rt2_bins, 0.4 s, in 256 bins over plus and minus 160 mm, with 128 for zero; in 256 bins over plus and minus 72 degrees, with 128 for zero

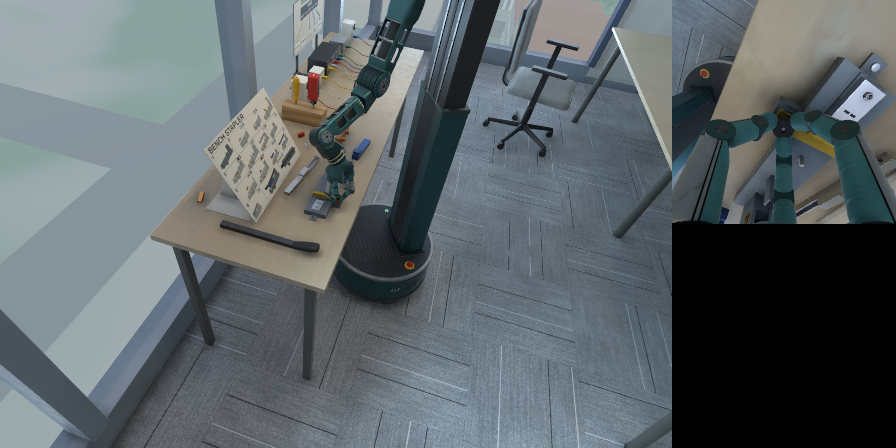R 338 258 43, 0 -1 -100, 88 -48 0, 17, tips 0 -17 152, 15 8 152, -14 8 152. Base. Camera 635 1296 1024, -19 -66 -72, -98 21 7

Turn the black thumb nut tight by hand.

0 128 128 128 128 128 40 251 128 128 128 128 127 128 129 127 128 128 128 128
